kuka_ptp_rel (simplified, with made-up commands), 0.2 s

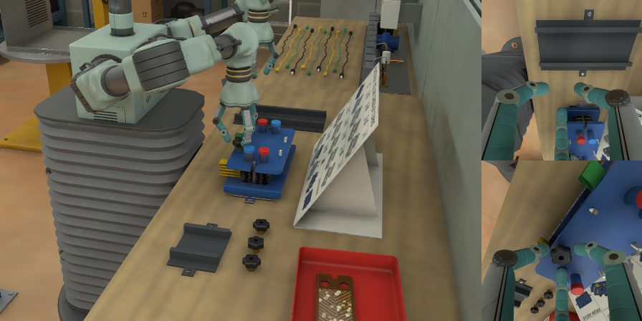R joints 121 40 -104 122 -102 104 -140, 400 -176 112, 4 -4 -100, 100 9 3, 43, tips 0 -30 146, 25 15 146, -26 15 146. L joints 107 39 -72 120 -114 136 67, 369 164 175, 0 -1 -100, 86 51 0, 43, tips 0 29 147, 26 -15 146, -25 -15 146. Torso joints 247. Base. Camera 687 -1395 692, -20 87 -46, 97 23 1

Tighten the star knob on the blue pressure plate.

R: PTP_REL {A1 0.03, A2 0.06, A3 -0.38, A4 0.42, A5 -0.06, A6 -0.68, A7 -7.12}
R: GRIP(43.4)
L: GRIP(43.6)
